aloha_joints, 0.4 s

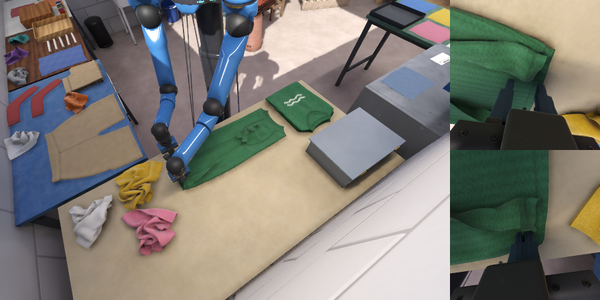R joints -21 14 90 0 -104 -30, 494 -60 817, 0 0 -100, 77 -64 0, 3. L joints -12 40 49 13 -96 62, 611 54 832, -16 -20 -97, 77 -64 0, 34. Torso joints 677. Base. Camera 936 454 1792, -48 -21 -85, -31 95 -6
[-0.204, 0.705, 0.853, 0.231, -1.680, 1.088, 0.36, -0.360, 0.247, 1.570, 0.000, -1.812, -0.519, 0.03, 0.677, 0.000, 0.000, 0.000]

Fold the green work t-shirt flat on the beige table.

[-0.204, 0.718, 0.783, 0.230, -1.624, 1.074, 0.36, -0.359, 0.246, 1.564, 0.001, -1.809, -0.520, 0.06, 0.677, 0.000, 0.000, 0.000]
